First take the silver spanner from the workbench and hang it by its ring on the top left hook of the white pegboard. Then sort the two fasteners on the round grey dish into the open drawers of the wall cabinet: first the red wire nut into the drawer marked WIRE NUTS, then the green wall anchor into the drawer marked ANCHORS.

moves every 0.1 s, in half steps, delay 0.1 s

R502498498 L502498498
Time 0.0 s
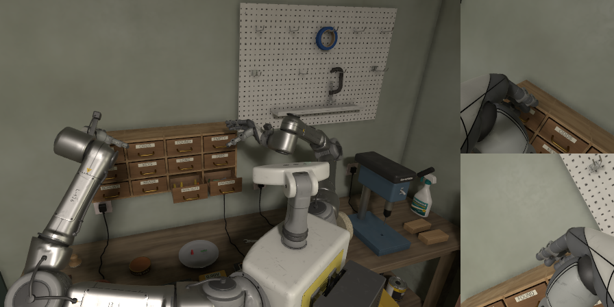C523 R494589521405528511501465594104t509490633i525612635m507613635r489613631e603617541 L398579477545543578584508447104t509510633i525388635m506387635r489387631e397626362

Ri499500500m500498500
Ri497500500m499479498r500489501
Ri494500500m498453484r499455493
Ri493500499m500441458r499436468
Rm501457453r500445443
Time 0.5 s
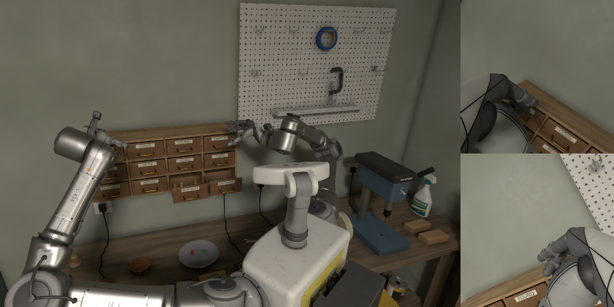C523 R494589521405528511501466594089t509490633i521612635m505578627r488584630e604617541 L398579477545543578584508447104t509510633i525388635m506387635r489387631e397626362

Rm502481466r501474448
Rr501494475
Rm500499493r501499493
Rm500500495r501500497
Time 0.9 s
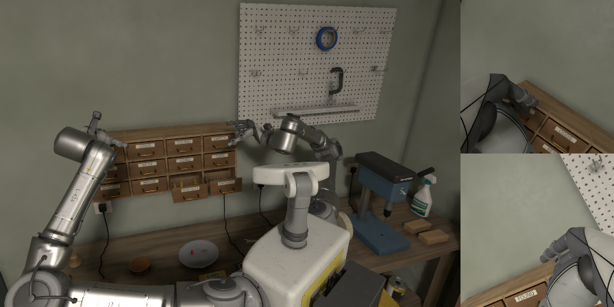C523 R494589521405528511501466594074t509490633i517612634m507547585r489543575e604617541 L398579477545543578584508447104t509510633i525388635m506387635r489387631e397626362

R503496496m500500496 L503496496
R503488496r500501498e496490501 L503488496e499490504
R503472496e498476502 L503472496e499474504
R503458496e496464501 L503456496e499462506
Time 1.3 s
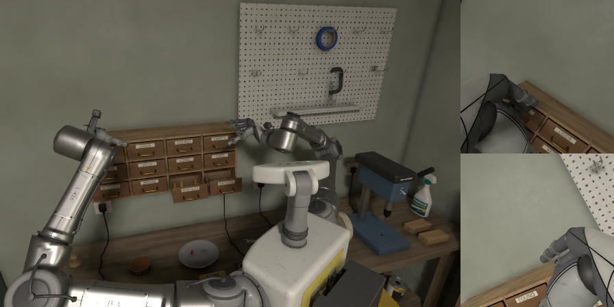C523 R494587521405528511501466594074t509490633i517612634m507547581r489543572e603616541 L398577477545543578584508447104t509510633i525388635m506387635r489387631e397625362

R502448498e493460503 L503446496e500454510
R502450498e493460503 L502448498e501456508
R502458498e496462501 L502458498e499460504
R502460498e498462502 L502462498e500464502
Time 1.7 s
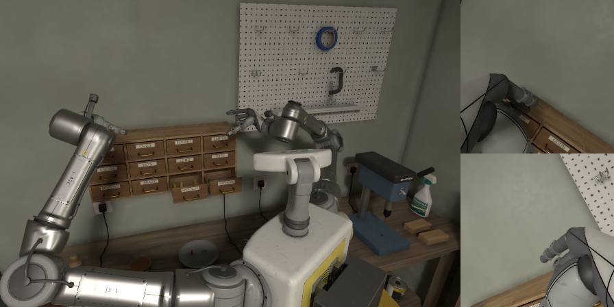C523 R494577521405528511501465594074t509490633i517612634m507547580r489543572e603607541 L398567477545543578584508447104t509510633i525388635m506387635r489387631e397615363

R500460498e498462502 L502460498e499462504
R503460496e498462502 L503458496e499462504
R503466496e500464502 L503464496e498466500
R502478498e502474500 L503478496e498476498
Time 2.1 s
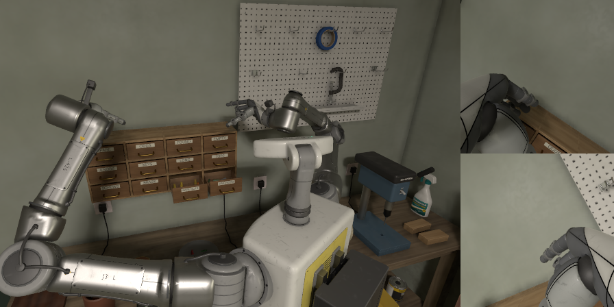C523 R494568521405528511501466594074t509490633i517612634m507547580r489543572e603598541 L398558477545543578584508447104t509510633i525388635m506387635r489387631e397607363

hold
hold
hold
hold
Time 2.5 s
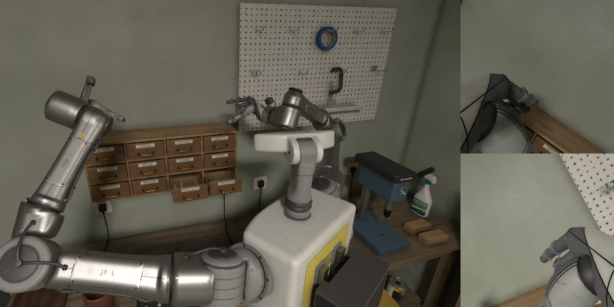C523 R494567521405528511501466594074t509490633i517612634m507547580r489543572e604594541 L398557477545543578584508447104t509510633i525388635m506387635r489387631e397604362

hold
hold
hold
hold
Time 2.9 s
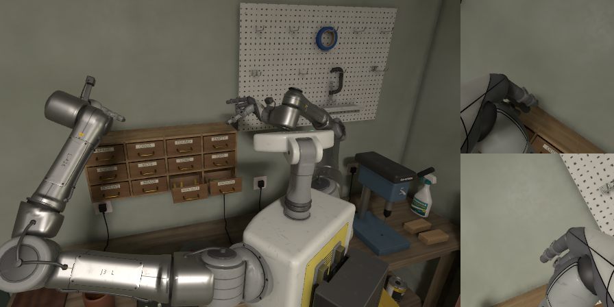C523 R494567521405528511501466594074t509490633i517612634m507547580r489543572e604594541 L398557477545543578584508447104t509510633i525388635m506387635r489387631e397603362

L502498498
hold
hold
R503498496
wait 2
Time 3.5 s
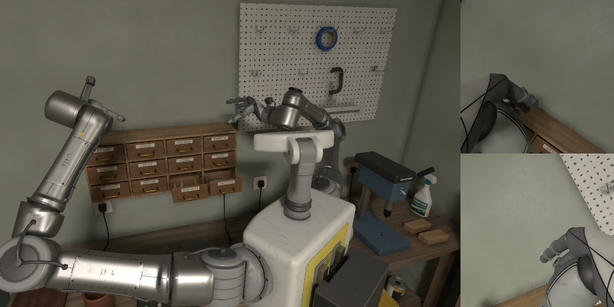C523 R494567521405528511501466594074t509490633i517612634m507547580r489543572e603594541 L398557477545543578584508447104t509510633i525388635m506387635r489387631e397603362

hold
hold
R507514509492504499500t501505501i500491502
R513532520480510499500t501508501i499488502
R520554536466518496500t502511500i500486501
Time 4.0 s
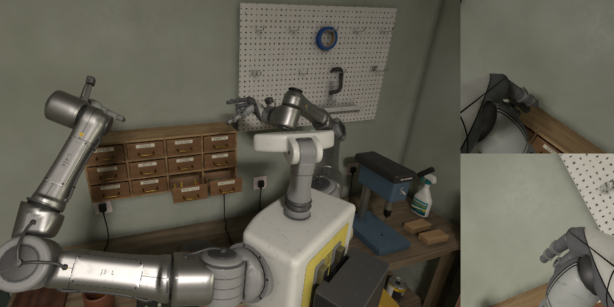C523 R495568522405528512502468595072t509491633i517611634m507547580r489543572e604595541 L398557477545543578584508447104t509510633i525388635m506387635r489387631e397603362

R524574549456524495500t502511500i500488499
R529590555450530496500t502510499i500490495
R533602556446534495500t502509496i500490492
R536606553446538495500t502510493i499491490
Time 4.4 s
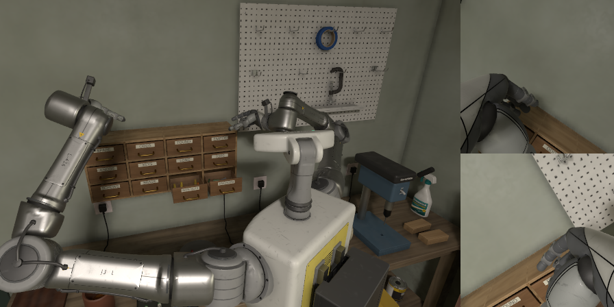C523 R499584532408535518518498598049t511505634i517593634m507547580r489543572e608598541 L398557477545543578584508447104t509510633i525388635m506387635r489387631e397603362

R536608551446540497500t502510490i500491492
R537610549450542498500t502510492i500490496
R537610545452542498500t502510495i501490499
R538612543452544498500t502508498i501495500
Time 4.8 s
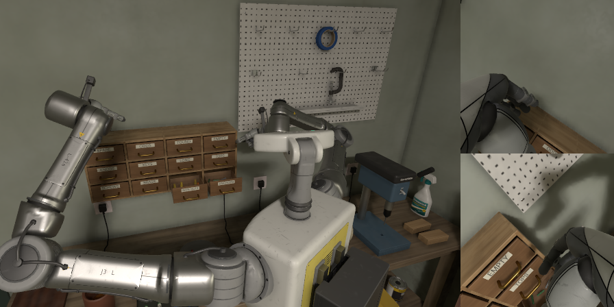C523 R507609544415545528545535582030t514518624i517581624m507547580r489543572e611604541 L398557477545543578584508447104t509510633i525388635m506387635r489387631e397603362

R538612541454546497500t501506499i501495500
R539612537456548497500t501504500i501496500
R537612534456548499500t500504500
R535614532458550499500i500498500
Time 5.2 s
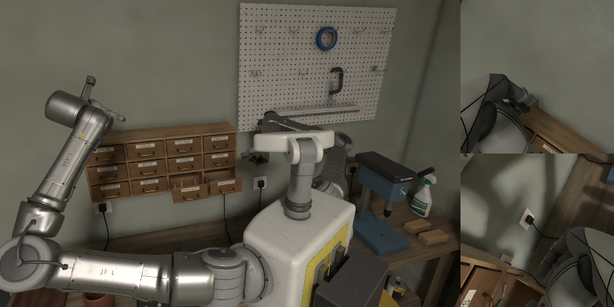C523 R516634554427557537568558545018t516526622i518573624m507547580r489543572e613611541 L398557477545543578584508447104t509510633i525388635m506387635r489387631e397603362

R534614530460552497500t500501500
R532614528460552497500t500503499i500496498m500500499r500500499
R530616525462552498500t500501500i499500500m500500499r500500499
R527616523464554498500t500502500i500498500
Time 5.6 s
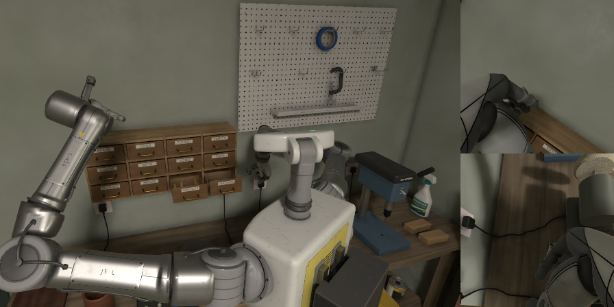C523 R524661562443571542576564496014t516528622i518571624m507547580r489543571e613622542 L398557477545543578584508447104t509510633i525388635m506387635r489387631e397603362

R525618520464554498500i500502501m500500501r500500501
R521618518466554498500i500501500r500500501
R520620513468556499500
R521620509468556499500
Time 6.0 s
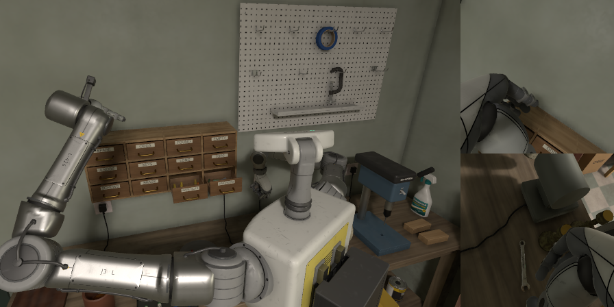C523 R530688567461583540565555448013t516530622i518571624m507547580r489543571e611636542 L398557477545543578584508447104t509510633i525388635m506387635r489387631e397603362

R522620504468556497500
R523622496470558495500
R524620490474556496500
R523608483476550496500
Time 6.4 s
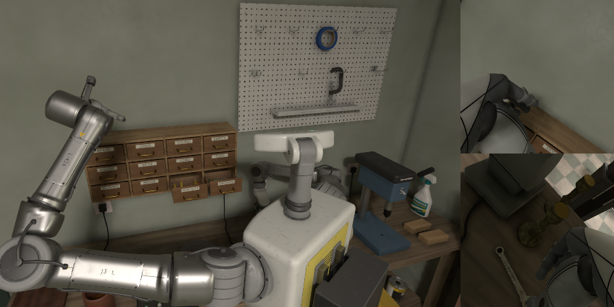C523 R535716568480593531535537414013t516530622i518571624m507547580r489543572e608652540 L398557477545543578584508447104t509510633i525388635m506387635r489387631e397603362

R522594479480544497500
R517570481486532498500
R512544486492520499500
R505520493496510499500
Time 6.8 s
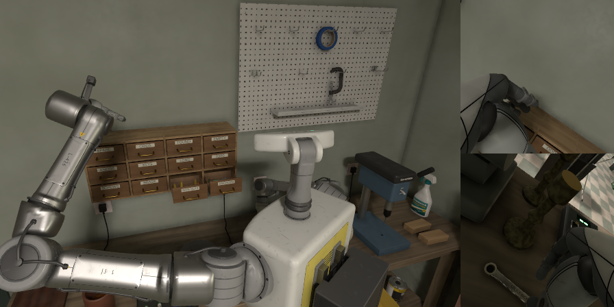C523 R540737564492597521506521402013t516530622i518571624m507547580r489543572e608664535 L398557477545543578584508447104t509510633i525388635m506387635r489387631e397603362

hold
hold
hold
hold
hold
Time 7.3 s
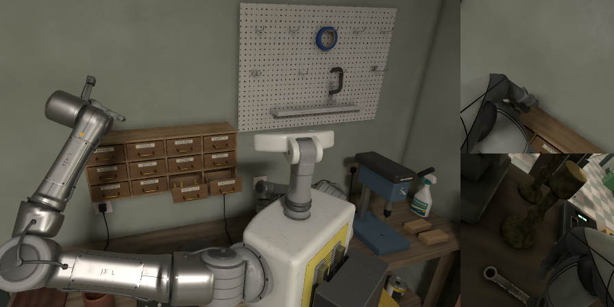C523 R540740563493598519501519402013t516530622i518571624m507547580r489543572e608666535 L398557477545543578584508447104t509510633i525388635m506387635r489387631e397603362

R501496496
R501494496
hold
hold
hold
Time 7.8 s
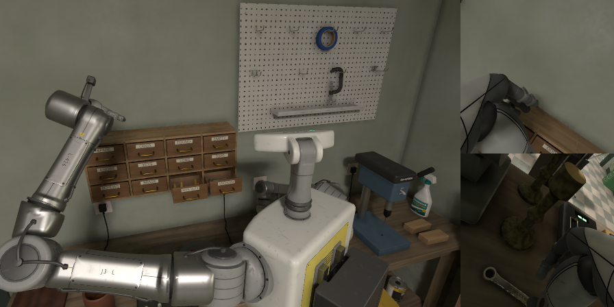C523 R540740563493598519501519402013t516530622i518571624m507547580r489543572e608665535 L398557477545543578584508447104t509510633i525388635m506387635r489387631e397603362

R498510498494500499500
R496522499488500496500
R491534503483500493500
R489540504479502492500
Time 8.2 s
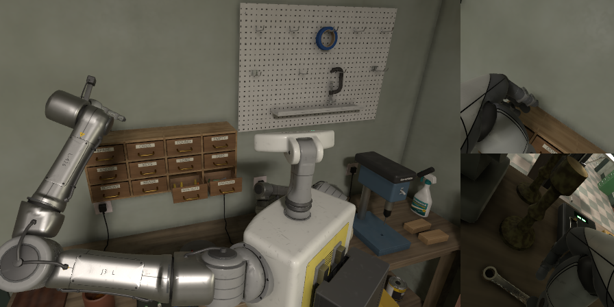C523 R540743563495599513502513401013t516530622i518571624m507547580r489543572e605667535 L398557477545543578584508447104t509510633i525388635m506387635r489387631e397603362

R488544502479502492500
R490544500481500493500
R494536499488500496500
R499528496
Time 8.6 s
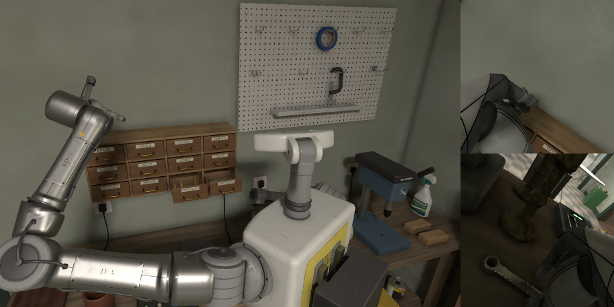C523 R537753564500600497501497400013t516530622i518571624m507547580r489543572e590673536 L398557477545543578584508447104t509510633i525388635m506387635r489387631e397603362

R503516494
hold
hold
hold
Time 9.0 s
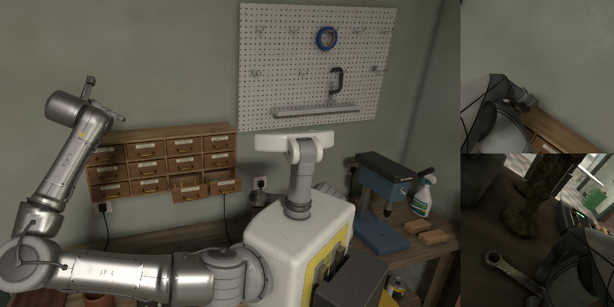C523 R537756563500600497501497400013t516530622i518571623m507547580r489543572e587675535 L398557476545543578584508447104t509510633i525388635m506387635r489387631e397603362

Rt500501501i500499501
Rt500504501i500496501
R502502498
R502504498500500500500t501505500i501495500
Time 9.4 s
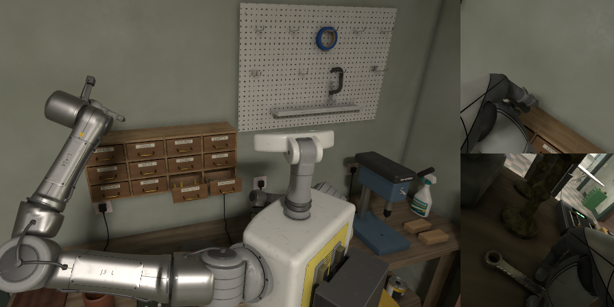C523 R537756563500600497501497400010t517532622i518570624m507547580r489543572e587675535 L398557477545543578584508447104t509510633i525388635m506387635r489387631e397603362

Rt501505500i501495500
Rt501505500i501495500
Rt501504500i500495500
Rt501504500i500496500
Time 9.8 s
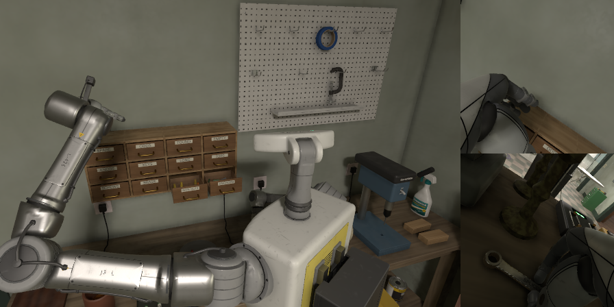C523 R537756563500600496501496400002t518537622i519565623m507547580r489543572e586675535 L398557477545543578584508447104t509510633i525388635m506387635r489387631e397603362

Rt501504500i500496500
Rt500501500i500499500
Rt500503499i501496499m500500498r500500498
Ri501496498m500500496r500500497
R502502500t500504499i501495499r500500497
R502496500t500504499m500500497r500500497
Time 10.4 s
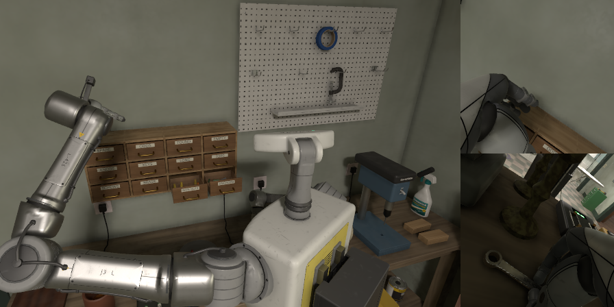C523 R537756563500600496501496400000t518540622i519564623m507547578r489543569e586675535 L398557477545543578584508447104t509510633i525388635m506387635r489387631e397603362

R502488498t500504499m500500497r500500497
R502480498
R502474498t500506498i500495498m500500497r500501497
R500466498t500506498i500494497m500500497
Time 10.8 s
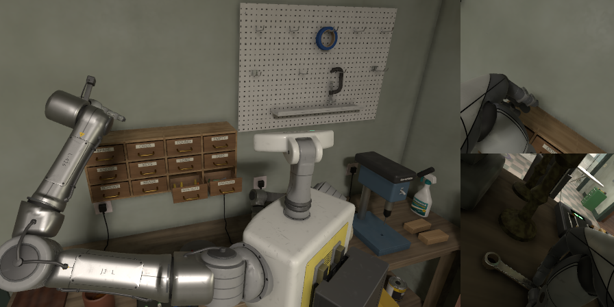C523 R537753564500600497501497400000t518540622i519563624m507547574r489543566e588674536 L398557477545543578584508447104t509510633i525388635m506387635r489387631e397603362

R501458496t501507498i501493497m500500497r500501497
R502458498t500507497i501492496m500500497r500501497e506492503
R500466498t500507497m500501497
R501480496t500507498r500501498
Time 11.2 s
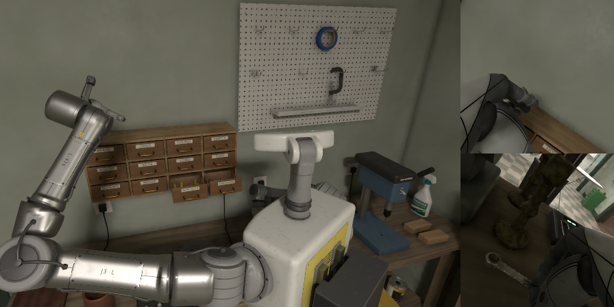C523 R538745564500600497501497400000t518541622i519563624m507547570r489545563e591671536 L398557477545543578584508447104t509510633i525388635m506387635r489387631e397603362

hold
hold
hold
R500478502499506508500t500506498i502491496m500501499r500501499
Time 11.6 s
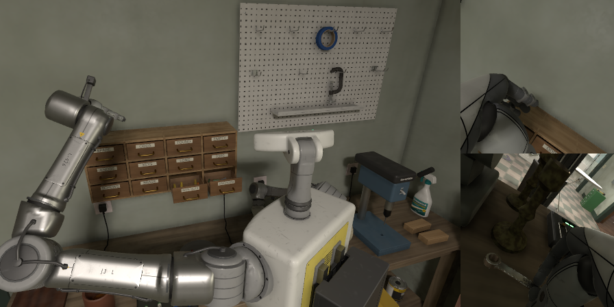C523 R537744563500600497501497400000t518541622i519563624m507548569r489546561e592671537 L398557477545543578584508447104t509510633i525388635m506387635r489387631e397603362

R497454506497512516500
R497426508495518528500
R496406510494524538500t500506498
R494392513495528542500t500506498i501491495
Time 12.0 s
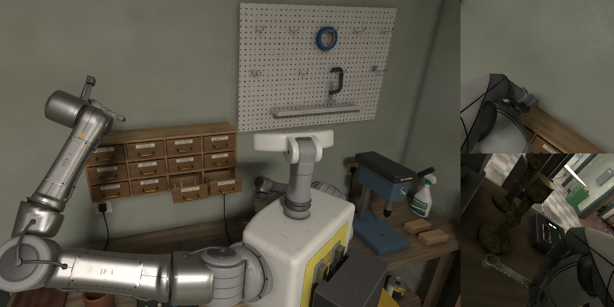C523 R536732565484599495491494401000t518541622i519563624m507549568r489547560e599669536 L398557477545543578584508447104t509510633i525388635m506387635r489387631e397603361

R491386515495530544500t500506498
R491384515493532543500t500506498
R492384513493532543500t500506498e544506477
R490386511493530543500t500506498
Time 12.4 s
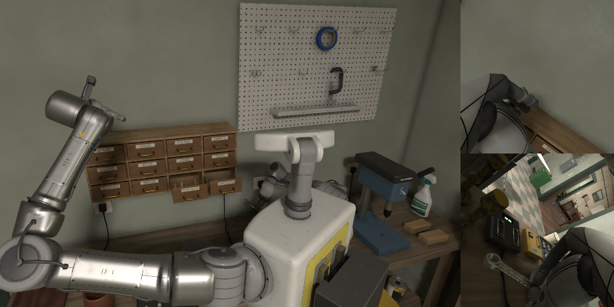C523 R533707569454589498472484405000t518541622i519563624m507549568r489547560e613665532 L399557477545543578584508447104t509510633i525388635m506387635r489387631e397603362

R490386511493530543500t500506498
R490386513491530543500t500506498
R488388512491530541500t500506498
R488388512491530541500t500506498
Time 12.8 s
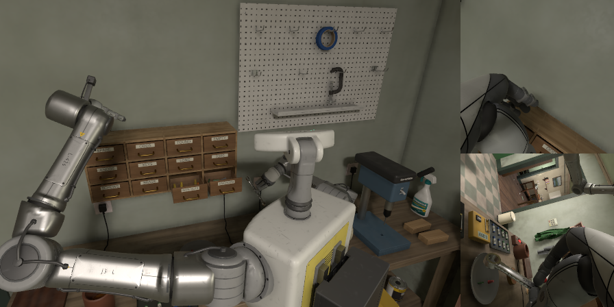C523 R529682573430571507459468415000t518541622i519563624m507549568r489547560e621667527 L399557477545543578584508447104t509510633i525388635m506387635r489387631e397603362

R488386510491530541500t500506498e502532478
R488386510492530539500t500506498e495534481
R488388510490530539500t499506498
R490386511489530541500t499506498
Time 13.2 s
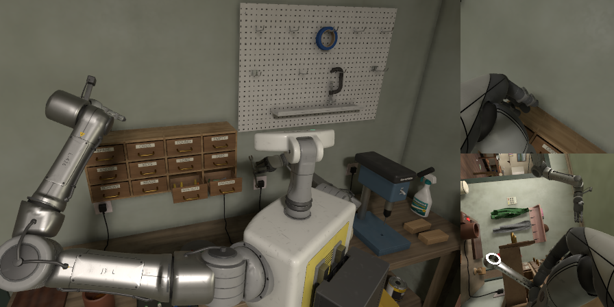C523 R526657576416550521453450427000t518541622i519563624m507549568r489547560e623672522 L398557477545543578584508447104t509510633i525388635m506387635r489387631e397603362

R490386511490530539500t499506498
R490384511490532539500t499506498
R492384511489532541500t499506498
R494386509487532540500t499506498e462532500
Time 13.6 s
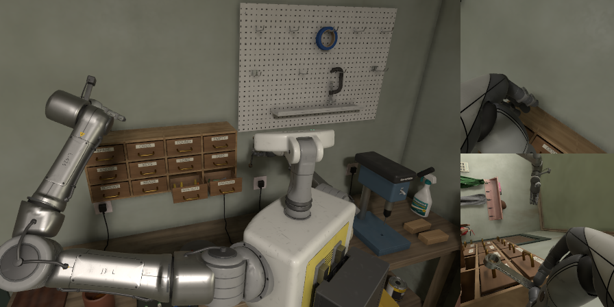C523 R524631580412528538454432443000t518541622i519563624m507549568r489547560e622677520 L398557477545543578584508447104t509510633i525388635m506387635r489387631e397603362

R496386510487532540500t499506498e459526505
R496386512487532542500t499506498e460516510
R498386512487532544500t499506498e461508516
R502386511487532544500t499506498i502490494
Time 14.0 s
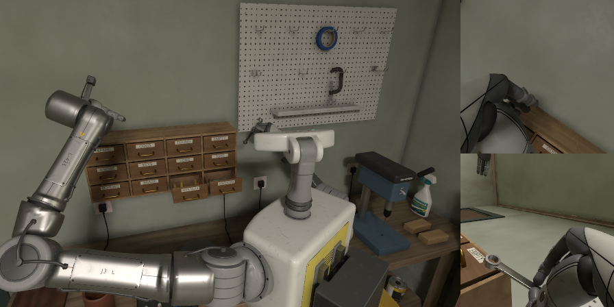C523 R523606584417507556466415461000t518541622i519563624m507549568r489547560e615681521 L398557477545543578584508447104t509510633i525388635m506387635r489387631e397603362

R505386509486534546500t499505498
R507388507486534546500t499506498
R509392506486532546500t499506498
R511392506484530546500t499506498i502491495
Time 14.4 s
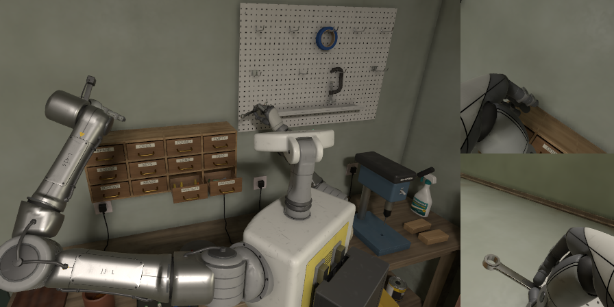C523 R525581588433490574489403477000t518540622i519562624m507549568r489547560e613675527 L398557477545543578584508447104t509510633i525388635m506387635r489387631e397603362

R513390506482530546500t499506498
R515390505479530543500t499506498e458406558
R518388503475530542500t499507498e433402560
R520386499469530540500t499507498e409402558
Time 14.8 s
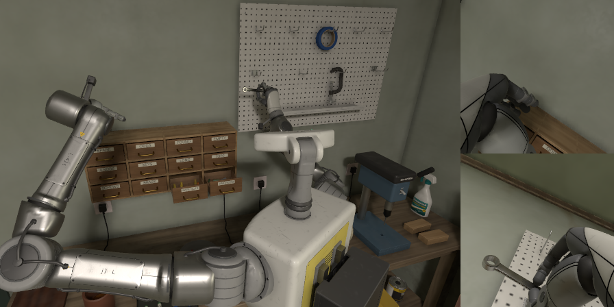C523 R529557591455484588518402491000t518540622i519562624m507549568r489547560e608656538 L398557477545543578584508447104t509510633i525388635m506387635r489387631e397603362

R523384498466528537500t499507498e390396553
R527382494462524534500t499507498e386384542
R530384491458522532500t499507498e380372529
R535384485457520527500t499507498e383356511
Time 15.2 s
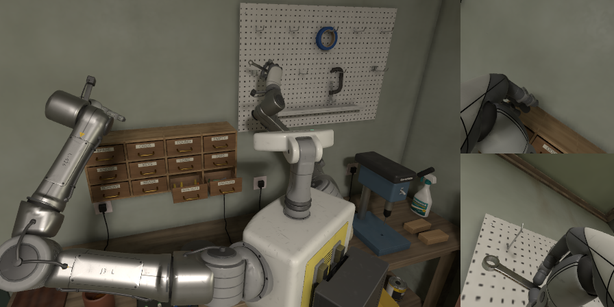C523 R535534592476499597544411510000t518540622i519562624m507549568r489547560e588633549 L398557477545543578584508447104t509510633i525388635m506387635r489387631e397603362

R538384480453516525500t499507498e391350494
R540386476451512524500t499507497e399340475
R540392476450508522500t499507497e418336456
R532402489457506517500t499507497
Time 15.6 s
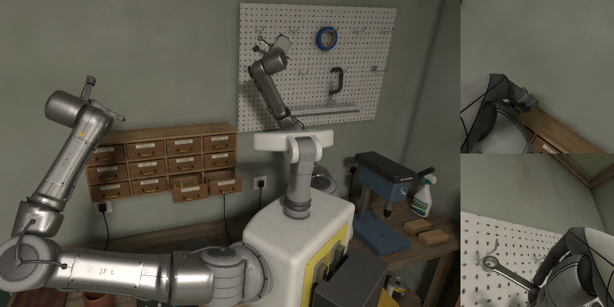C523 R543511589483530594562429534000t518540623i519562623m507549568r489547560e565601548 L398557477545543578584508447104t509510633i525388635m506387635r489387631e397603361

R523414506466506513500t499507498
R508444524481504507500t499507498
R497470530t499508498
R496490522t499508498
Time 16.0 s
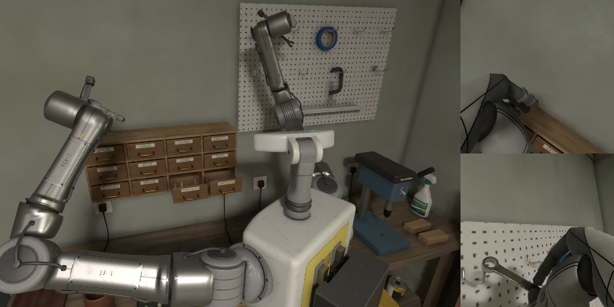C523 R546497591483549586568443546000t518539623i519562623m507549568r489547560e555573537 L398557476545543578584508447104t509510633i525388635m506387635r489387631e397603361

R501498508t499508497i501492496
R504498499t499508496
Rt499508496
Rt499508496
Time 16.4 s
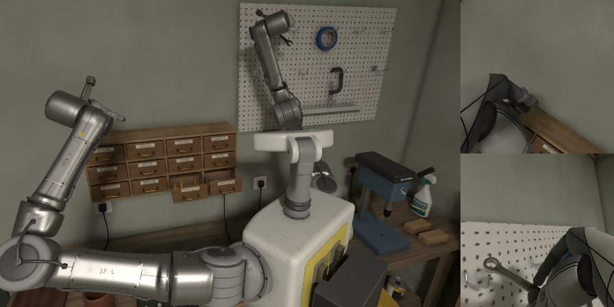C523 R545496594483548586568443545000t518539623i519562623m507549568r489547560e554572536 L398557477545543578584508447104t509510633i525388635m506387635r489387631e397603362

Rt499508497
Rt499508497
R503500496t499508497
Rt499508497
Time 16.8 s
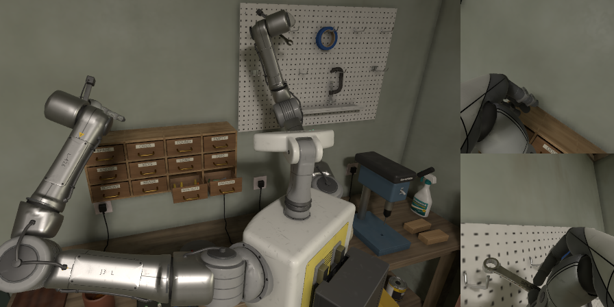C523 R545496593483548586568442545000t518539623i519562623m507549568r489547560e554572536 L398557477545543578584508447104t509510633i525388635m506387635r489387631e397603361

Rt499508497
Rt499509497
Rt499509497i501493497
R502500498502498502500t499509497
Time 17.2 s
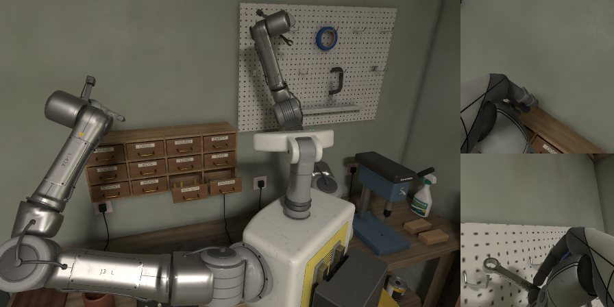C523 R546496593483548586568442545000t518539623i519562623m507549568r489547560e554573536 L398557477545543578584508447104t509510633i525388635m506387635r489387631e397603361

R503504505504496503500t499508497
R503506509506496503500t499508496
R505506509505494505500t499508496
R505510507505494505500t499508496
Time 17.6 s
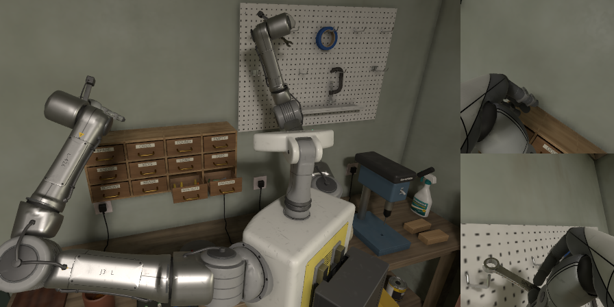C523 R545497594480545587568442545000t518539623i519562623m507549568r489547560e555575538 L398557477545543578584508447104t509510633i525388635m506387635r489387631e397603361

R503512505t499508497
R499514506502498502500t499508497
R497514506502500502500t499508497
R497516506504500503500t499508497
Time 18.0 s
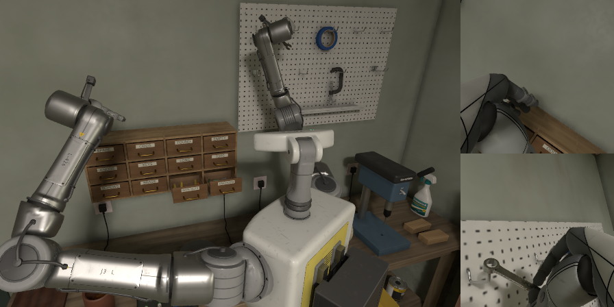C523 R545500596476542588568443546000t518539623i519562624m507549568r489547560e556579540 L398557477545543578584508447104t509510633i525388635m506387635r489387631e397603361

R499518506506502503500t499508497
R499518504505504505500t499508497
R499516504507504507500t499508497e504528511
R495516503509504508500t499508497
